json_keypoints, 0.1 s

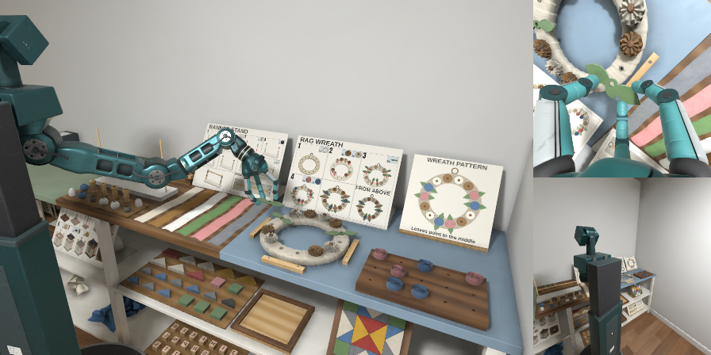R 350 -616 986, -6 -30 -95, 15 94 -30, 45, tips 0 -47 153, 22 13 155, -18 10 154. Base. Camera -779 -886 1535, 90 21 -38, 22 -97 0
{"arm": {"points": [357.2, -580.0, 1100.7, 345.1, -646.3, 996.2, 354.7, -585.1, 976.5], "thumb": [0.0, -46.7, 152.9], "index": [21.8, 12.6, 155.4], "middle": [-17.7, 10.2, 154.1]}, "base": [0.0, 0.0, 0.000]}

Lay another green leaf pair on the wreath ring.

{"arm": {"points": [354.9, -589.1, 1063.9, 339.8, -650.6, 958.9, 350.9, -604.5, 942.3], "thumb": [0.0, -46.8, 152.9], "index": [17.5, 10.4, 154.1], "middle": [-13.2, 8.1, 152.4]}}
